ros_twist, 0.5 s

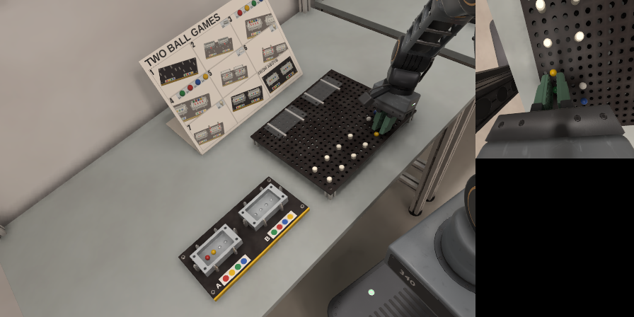R -61 -349 20, 36 6 -93, 16 -99 0, 11. Base. Camera 459 50 751, -19 -59 -78, -83 52 -19

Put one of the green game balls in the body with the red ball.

twist: {linear: {x: 0.032, y: 0.000, z: 0.047}, angular: {x: 0.00, y: 0.00, z: 0.00}}
gripper: {position: 0.008}
cmd_vel: {linear: {x: 0.000, y: 0.000}, angular: {z: 0.000}}
